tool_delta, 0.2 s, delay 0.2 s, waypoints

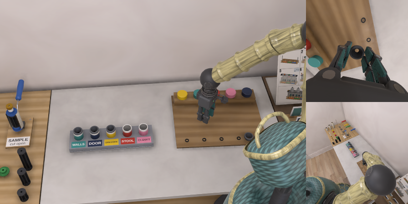R 232 1427 1184, 1 100 0, -56 0 -83, 39. Base. Camera 1551, 0 75 66, 100 0 0

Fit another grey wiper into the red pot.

R385592501500499467496 B501500501
